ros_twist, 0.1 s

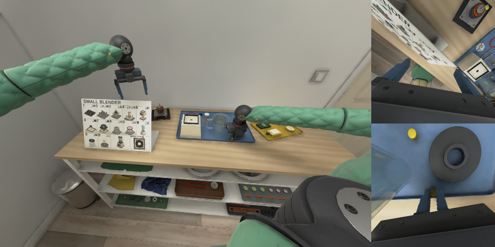R 539 -565 28, 13 -5 -99, -35 -94 0, 15. L 798 -56 320, 0 0 -100, 0 -100 0, 110. Base. Camera 141 -43 596, 71 -33 -61, -42 -91 0

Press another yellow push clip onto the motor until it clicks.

right_twist: {linear: {x: -0.007, y: 0.001, z: 0.242}, angular: {x: 0.00, y: 0.00, z: 0.00}}
right_gripper: {position: 0.010}
left_twist: {linear: {x: 0.000, y: 0.000, z: 0.000}, angular: {x: 0.00, y: 0.00, z: 0.00}}
left_gripper: {position: 0.110}
cmd_vel: {linear: {x: 0.000, y: 0.000}, angular: {z: 0.00}}
